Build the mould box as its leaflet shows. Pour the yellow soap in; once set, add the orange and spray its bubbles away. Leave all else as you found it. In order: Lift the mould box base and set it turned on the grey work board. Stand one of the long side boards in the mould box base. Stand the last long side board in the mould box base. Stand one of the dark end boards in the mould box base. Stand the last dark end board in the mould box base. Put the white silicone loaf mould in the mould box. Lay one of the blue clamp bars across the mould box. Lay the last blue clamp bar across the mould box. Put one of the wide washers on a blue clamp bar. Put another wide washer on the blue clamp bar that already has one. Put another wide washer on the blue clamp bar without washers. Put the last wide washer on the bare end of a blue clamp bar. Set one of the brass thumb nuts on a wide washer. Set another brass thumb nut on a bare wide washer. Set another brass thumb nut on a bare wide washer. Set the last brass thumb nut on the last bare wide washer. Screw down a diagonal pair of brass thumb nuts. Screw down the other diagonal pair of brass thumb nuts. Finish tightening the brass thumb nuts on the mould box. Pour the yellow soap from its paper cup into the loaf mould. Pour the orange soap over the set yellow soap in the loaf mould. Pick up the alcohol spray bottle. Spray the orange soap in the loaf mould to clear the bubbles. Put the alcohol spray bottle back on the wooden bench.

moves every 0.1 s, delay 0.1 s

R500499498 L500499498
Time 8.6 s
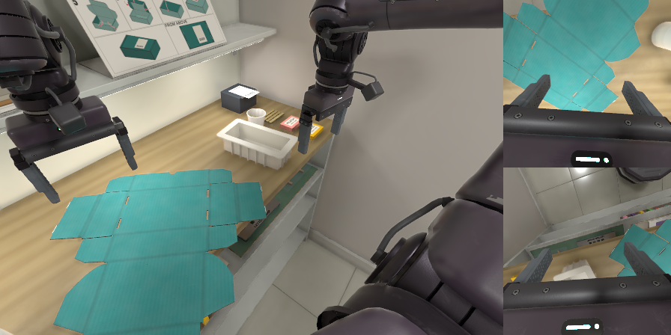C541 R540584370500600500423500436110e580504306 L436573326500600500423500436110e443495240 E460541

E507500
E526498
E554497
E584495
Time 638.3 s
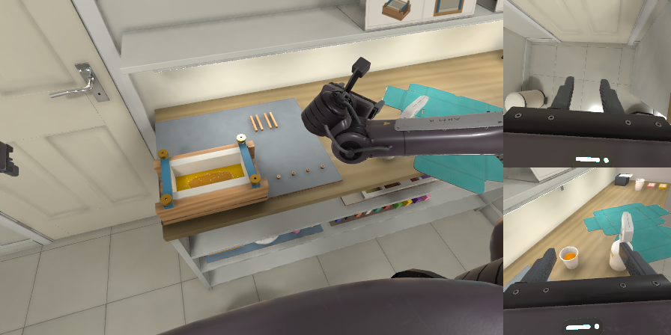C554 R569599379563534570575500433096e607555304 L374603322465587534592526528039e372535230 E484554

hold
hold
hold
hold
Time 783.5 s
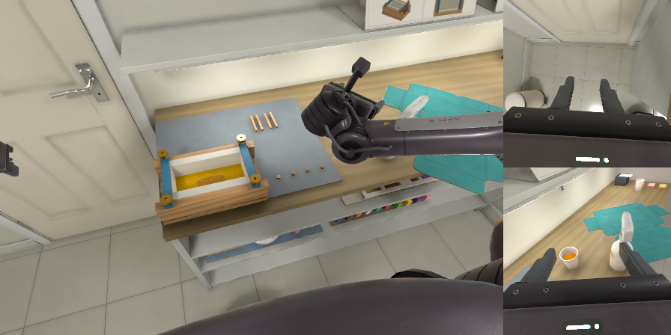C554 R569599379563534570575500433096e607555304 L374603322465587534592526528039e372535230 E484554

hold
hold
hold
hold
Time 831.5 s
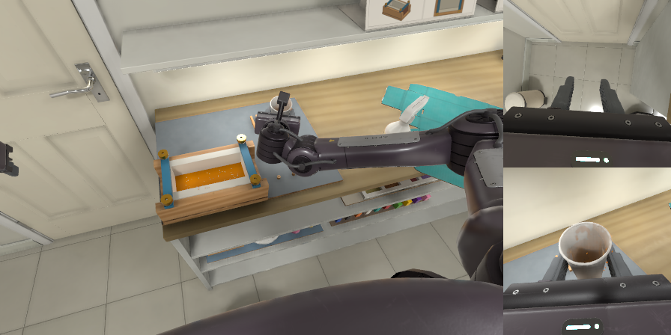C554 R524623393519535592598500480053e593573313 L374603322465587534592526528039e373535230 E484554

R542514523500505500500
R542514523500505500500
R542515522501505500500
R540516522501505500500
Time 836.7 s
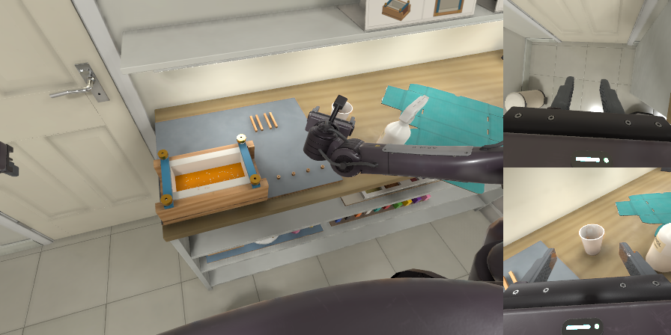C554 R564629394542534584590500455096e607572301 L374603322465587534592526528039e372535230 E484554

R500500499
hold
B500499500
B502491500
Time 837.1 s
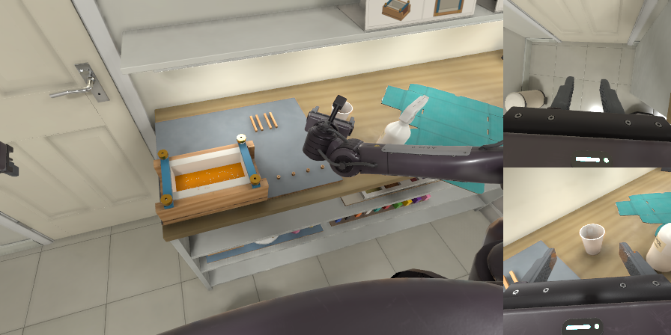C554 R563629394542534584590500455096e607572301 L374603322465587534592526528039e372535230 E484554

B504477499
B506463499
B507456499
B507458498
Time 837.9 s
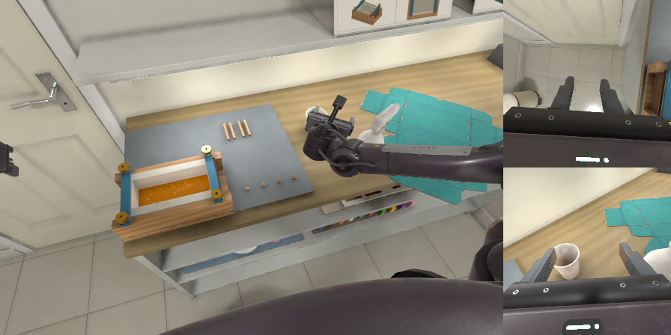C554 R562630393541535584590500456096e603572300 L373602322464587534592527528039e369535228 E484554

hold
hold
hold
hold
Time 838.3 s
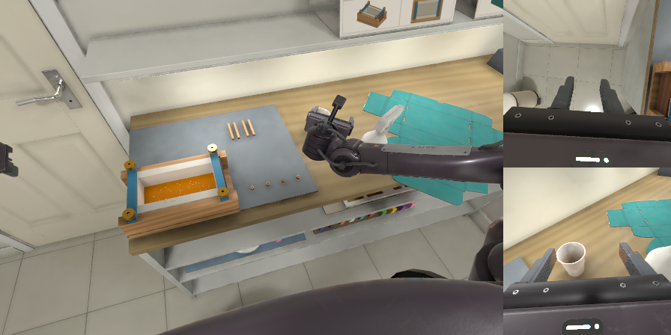C554 R564628394542534584590500455096e608572302 L374603323465587534592526529039e374535231 E484554

hold
hold
hold
hold
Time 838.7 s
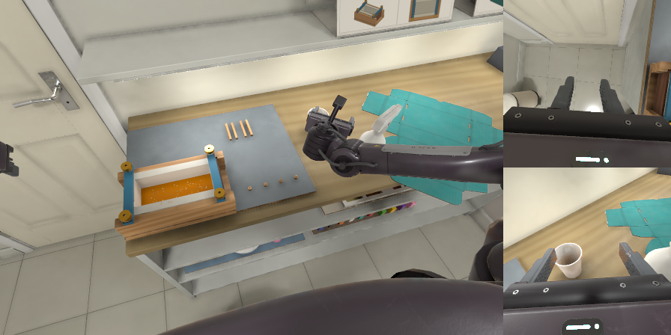C554 R563629394542535584590500455096e606572301 L374603322465587534592526528039e372535230 E484554

R494501490499499502510
R489504481498497504500
R490507469498496505500
R495511460498495506500
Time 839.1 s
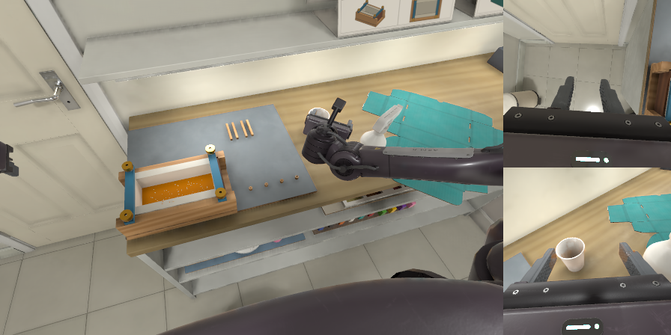C554 R561630390539537584590502457096e608572300 L374603322465587534592526528039e372535230 E484554

R507515458499495504500
R521519460500496502500
R535519468501498499500e508496490
R543517476501500496500e511505483
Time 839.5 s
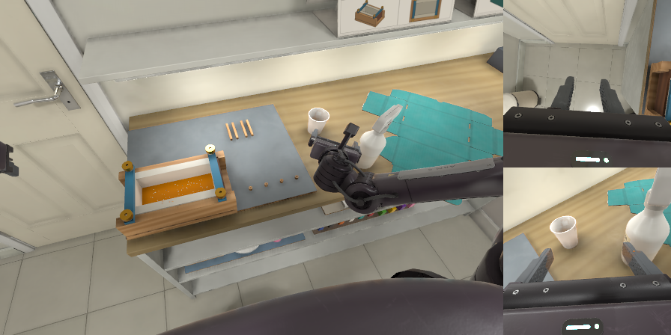C554 R564636373530541586593507464106e612565298 L374603323465587534592526529039e372535231 E484554

R544513482502501495500e511506482
R540509486503501495500e509503485
R530505490503501496500e506503489
R520503493502501497500
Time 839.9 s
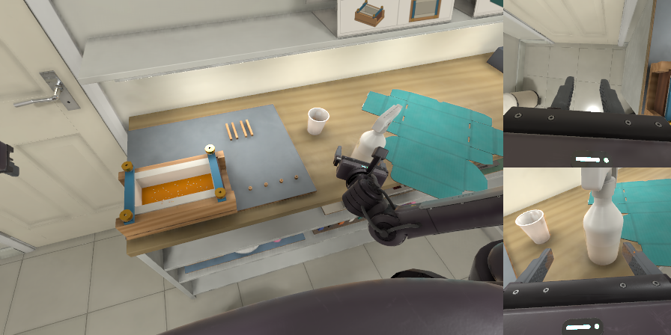C554 R582642365533537587593502464106e616567290 L374603323465587534592526528039e372535231 E484554

R509501496
hold
hold
R503503506500499500500
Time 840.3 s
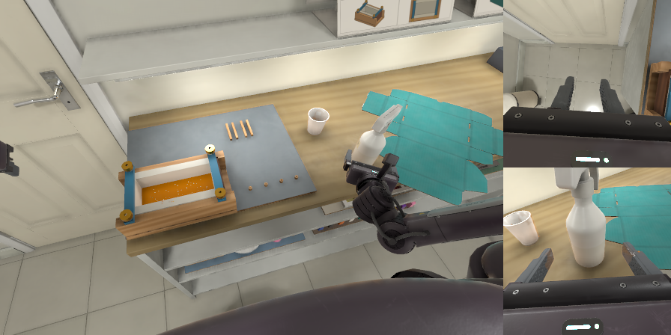C554 R587643363535534587593500463106e617567288 L374603323465587534592526528039e372535231 E484554

R507506514500497500500
R509507518
R509507518
R507507519
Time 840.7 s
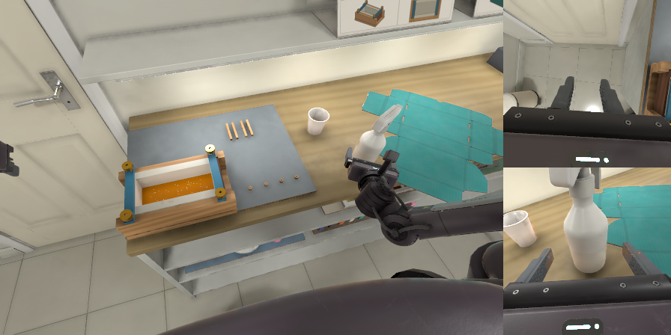C554 R590646369532534588594500466106e618566288 L374603323465587534592526528039e372535231 E484554

R507507519
R506506516
R505504512
R502502506
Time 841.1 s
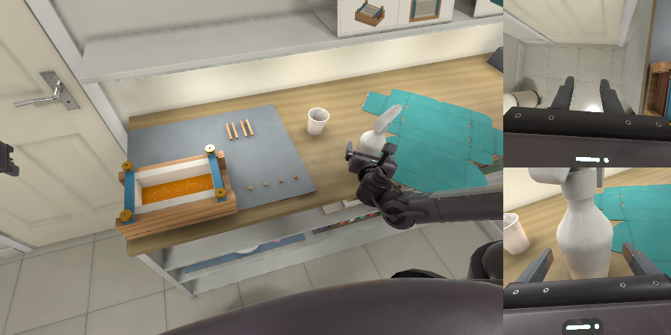C554 R593649377532534588594500466106e617567289 L374603323465587534592526528039e372535231 E484554

R500500501
hold
R500499499500500500495
R500499499
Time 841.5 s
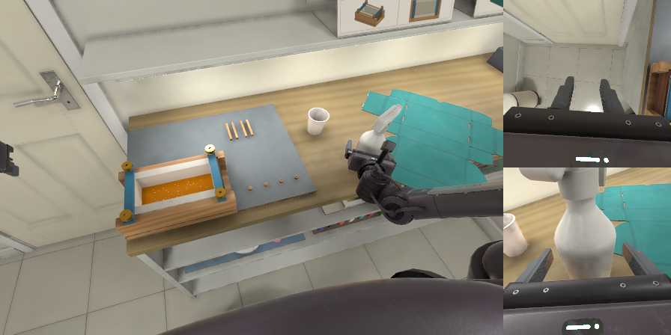C554 R593650379532534588594500466106e617567290 L374603323465587534592526528039e372535231 E484554

R500499499500500500495
R500499499500500500495
hold
hold
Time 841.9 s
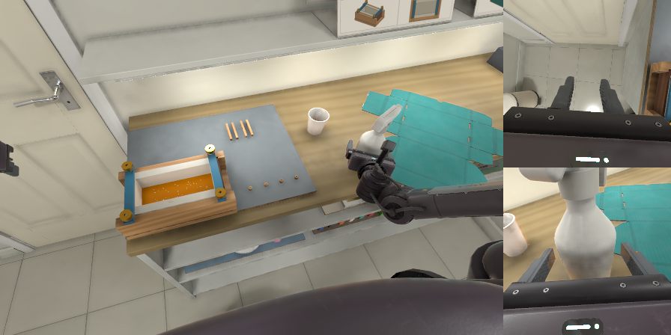C554 R593650379532535588594500466101e617567289 L374603323465587534592526528039e372535231 E484554

hold
hold
R500499498500500500495
hold
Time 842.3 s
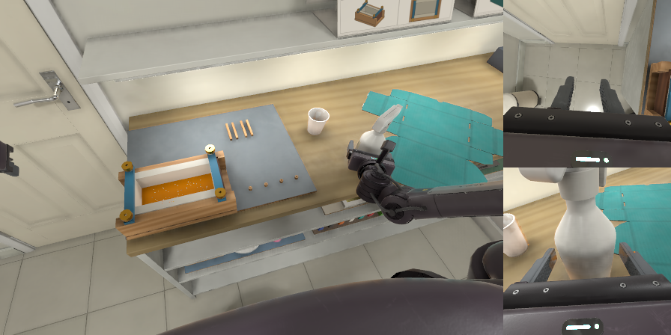C554 R593650379532535588594500466096e617567289 L374603323465587534592526528039e372535231 E484554

R500499499500500500495
hold
R500499499501500500495
hold
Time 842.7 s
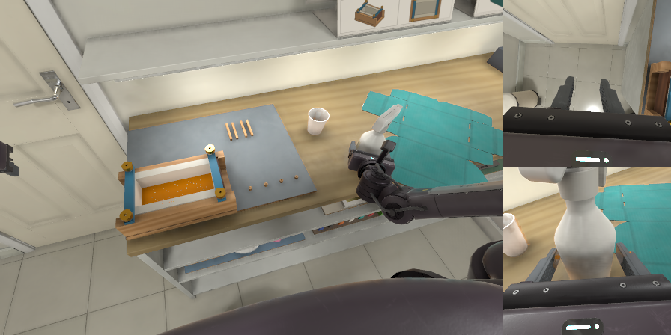C554 R593650379532535588594500466086e617567289 L374603323465587534592526528039e372535231 E484554

R500499499500500500495
R500499499
R500499499500500500495
hold
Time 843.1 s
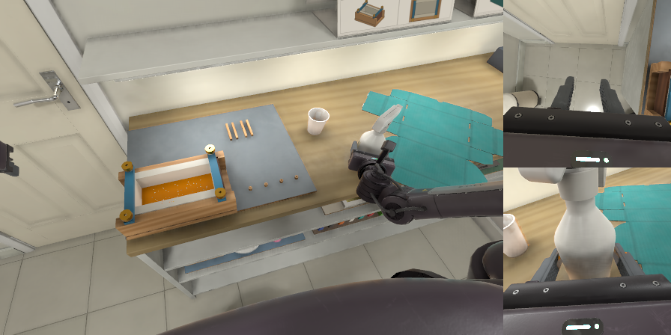C554 R593650379532534588594500466076e617567289 L374603323465587534592526528039e372535231 E484554

R500499499500500500495
hold
R500499499500500500495
hold
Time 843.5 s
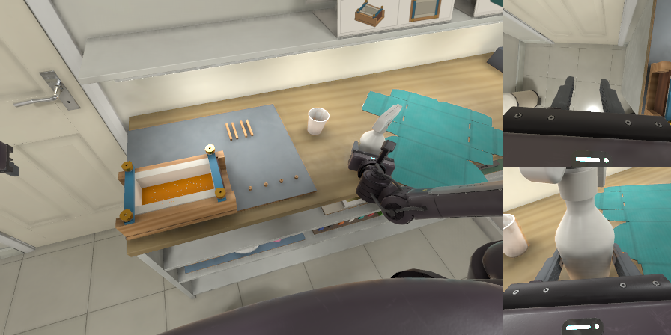C554 R593650379532534588594500465069e617567289 L374603323465587534592526528039e372535231 E484554

R500499499500500500495
R500499499500500500504
hold
R500498499
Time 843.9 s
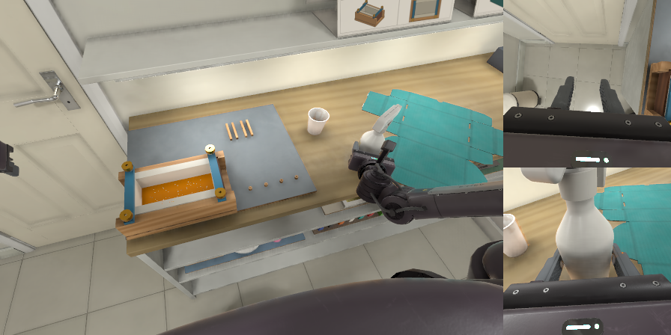C554 R593650379532534588594500466067e617567289 L374603323465587534592526528039e372535231 E484554

R500493499
R500486499
R499482498
R500481498
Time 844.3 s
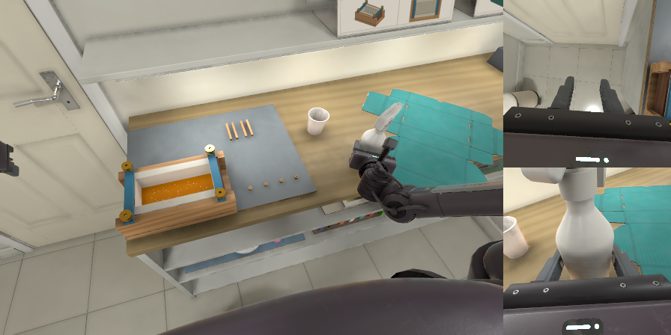C554 R593647379532535588594500466067e618565288 L374603323465587534592526528039e372535230 E484554

R499482499
R499485499
R500491499
R500497499501499500500
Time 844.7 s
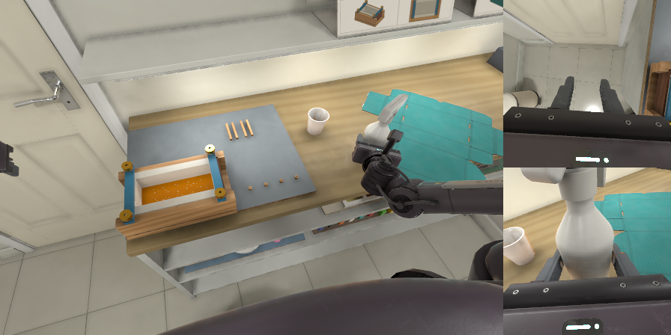C554 R593640379532535588594500465067e620562285 L374603323465587534592526528039e372535231 E484554

hold
hold
R490499497500498499500 L505502500501497495540
R478499495500496498500 L510504501501492490540
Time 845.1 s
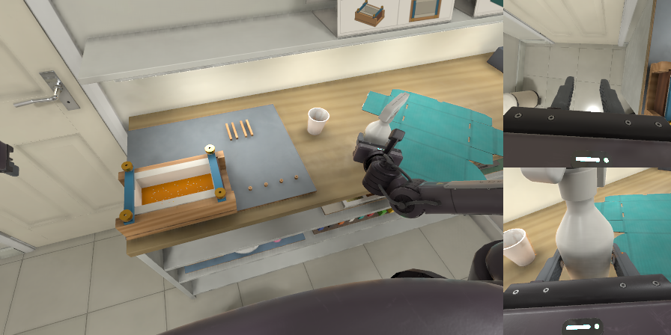C554 R593640379532534589594500466067e620562284 L374603323465587534592526528039e372535230 E484554

R466499495501494497500 L515507502501488485540
R459499495501492497500 L520509502501485480540
R455499495500491497500e487509519 L523508503501482478540
R455499496500490496500 L524507503500480477540
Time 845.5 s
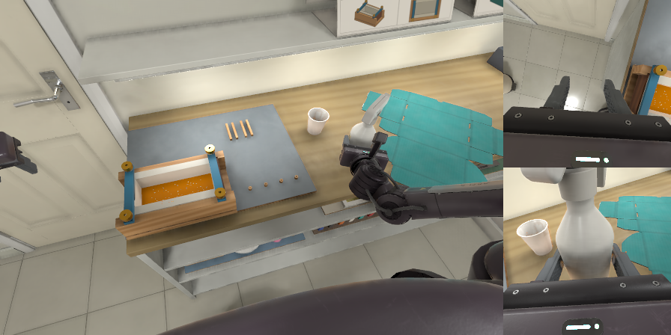C554 R580640378525533591597497475067e617566289 L380606324479593531589505544059e372535233 E484554

R455498497500488495500 L525506502499480477533
R454499497499487495500 L525505501498480478500
R454498497498486495500 L525503501497480478500
R454497497497485494500 L526502501495480478500
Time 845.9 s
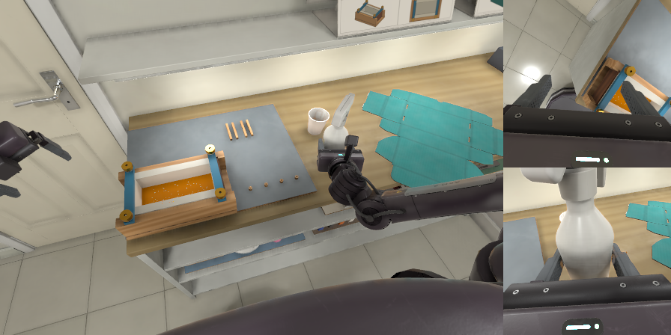C554 R560640377511533594599490492067e612569295 L391609325503596526568479570106e372537235 E484554

R454495497496483493500 L526501501494479479500
R454495495494481492500 L526501501494479480500e501503506
R457495492492480491500 L526500500493479479500
R462494489491480490500 L526498499492480479500
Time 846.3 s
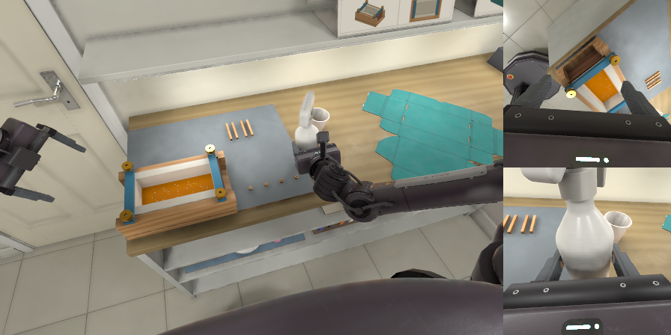C554 R539639376491539591596479519067e611568298 L403610326526594523534469589106e372539237 E484554

R467493485490480490500 L525498499490480480500
R472492482488480491500 L526498499489480480500
R476492479487481491500 L527497499489480480500
R480492476486482491500e498484506 L526497499488481480500
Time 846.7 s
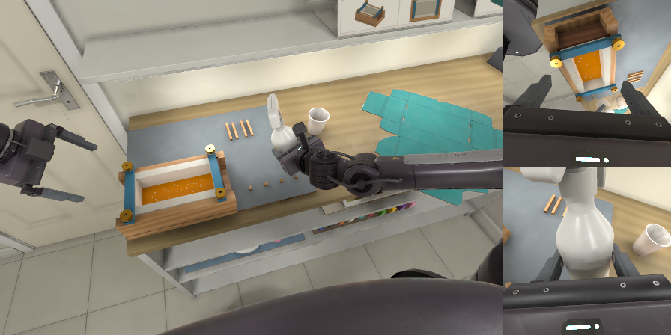C554 R524637370471556578582472550067e613563296 L414610327548585521495478598106e372543237 E484554

R483491473485482491500e495485509 L526496499487481481500
R485491471484483491500 L526496499486481481500
R486491468483484492500 L526496498485482480500
R487490466482485492500 L526496497484483480500
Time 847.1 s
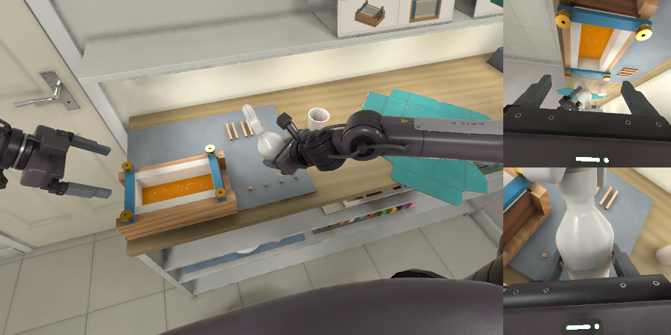C554 R515634359462575554560476576067e612557299 L426609327565573522464504593106e371548235 E484554

R487489465481486492500 L527495497484483481500
R487488464480486493500 L527495497484484481500
R487487462480487493500 L527496497483485481500
R487487462479488493500 L527496496482485480500
